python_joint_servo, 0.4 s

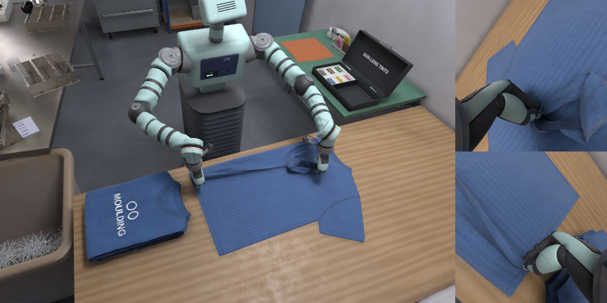R joints 74 54 -55 78 107 -104 69, 584 -249 31, -50 0 -86, 86 0 -50, 0, tips 10 33 105, 18 42 105, 3 43 105. L joints 83 37 -51 39 94 -87 33, 698 243 31, -34 5 -94, -93 16 34, 0, tips 12 -32 104, 18 -39 104, 3 -39 105. Torso joints 175. Base. Camera 1252 -393 985, -61 25 -75, 34 94 3
right.servo_j([1.291, 0.950, -0.956, 1.360, 1.859, -1.809, 1.203])
right.gripper.move(0.000)
right.move_thumb(0.010, 0.033, 0.105)
right.move_index(0.018, 0.042, 0.105)
right.move_middle(0.003, 0.043, 0.105)
left.servo_j([1.453, 0.643, -0.897, 0.689, 1.637, -1.522, 0.573])
left.gripper.move(0.000)
left.move_thumb(0.012, -0.032, 0.104)
left.move_index(0.018, -0.039, 0.104)
left.move_middle(0.003, -0.039, 0.105)
torso.move(0.175)
base.move(0.000, 0.000, 0.000)

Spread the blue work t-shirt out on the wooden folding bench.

right.servo_j([1.298, 0.943, -0.956, 1.344, 1.861, -1.813, 1.197])
right.gripper.move(0.040)
right.move_thumb(0.013, 0.011, 0.103)
right.move_index(0.017, 0.067, 0.104)
right.move_middle(0.003, 0.066, 0.105)
left.servo_j([1.464, 0.628, -0.896, 0.651, 1.636, -1.520, 0.552])
left.gripper.move(0.043)
left.move_thumb(0.013, -0.011, 0.104)
left.move_index(0.017, -0.068, 0.105)
left.move_middle(0.004, -0.066, 0.105)
